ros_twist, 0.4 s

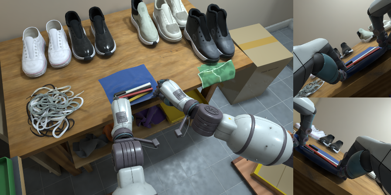R 720 -41 809, 63 11 -77, 76 13 64, 0, tips 19 48 155, 30 61 154, 5 63 155. L 720 123 808, 62 -11 -78, -77 14 -63, 0, tips 21 -48 153, 30 -65 156, 6 -60 154. Base. Camera 310 221 1495, 50 -25 -83, -43 -90 1

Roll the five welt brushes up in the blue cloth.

right_twist: {linear: {x: 0.038, y: 0.001, z: 0.023}, angular: {x: -0.08, y: 0.39, z: 0.01}}
right_gripper: {position: 0.000}
right_thumb: {thumb_x: 0.000, thumb_y: 0.000, thumb_z: 0.000}
right_index: {index_x: 0.000, index_y: 0.000, index_z: 0.000}
right_middle: {middle_x: 0.000, middle_y: 0.000, middle_z: 0.000}
left_twist: {linear: {x: 0.040, y: -0.001, z: 0.022}, angular: {x: 0.06, y: 0.39, z: -0.01}}
left_gripper: {position: 0.000}
left_thumb: {thumb_x: 0.000, thumb_y: 0.000, thumb_z: 0.000}
left_index: {index_x: 0.000, index_y: 0.000, index_z: 0.000}
left_middle: {middle_x: 0.000, middle_y: 0.000, middle_z: 0.000}
cmd_vel: {linear: {x: 0.000, y: 0.000}, angular: {z: 0.000}}
